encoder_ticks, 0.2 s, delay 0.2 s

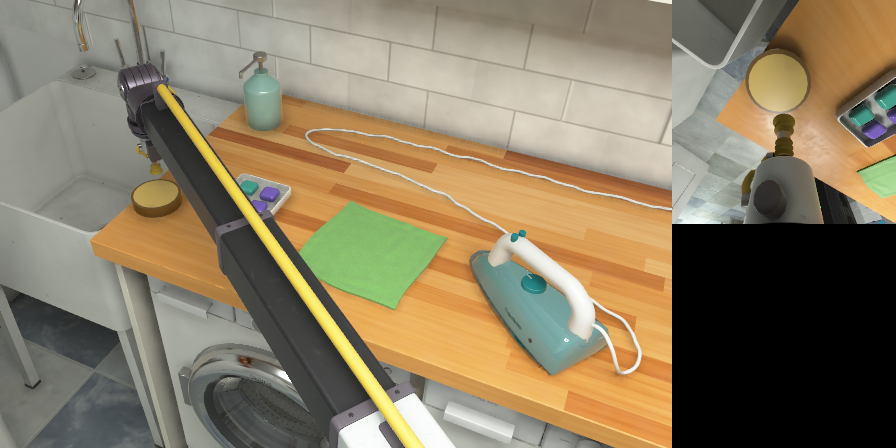R joints 35 93 297 318 0 -90 0, 953 -635 89, 4 -3 -100, -57 -82 0, 40. Torso joints 642. Camera 189 197 867, 32 -70 -65, -91 -42 1
2448,3108,297,318,2049,1024,2043,40,642

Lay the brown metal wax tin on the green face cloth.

2445,3083,302,318,2048,1047,2048,40,642
